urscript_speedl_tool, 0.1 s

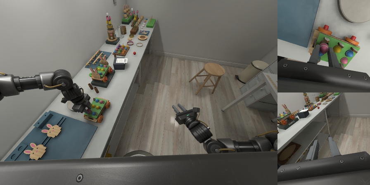R 248 602 326, -28 34 90, 96 0 30, 30. L -346 639 319, 0 100 0, 17 0 99, 25. Base. Camera 750, 0 81 59, 100 0 0

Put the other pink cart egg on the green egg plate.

speedl(in_tool([0.000, 0.000, 0.000, 0.00, 0.00, 0.00]), a=5) # right
rq_move(186) # right
speedl(in_tool([0.000, 0.000, 0.071, 0.00, 0.00, 0.00]), a=5) # left
rq_move(221) # left
set_base([0.000, 0.000, 0.00])
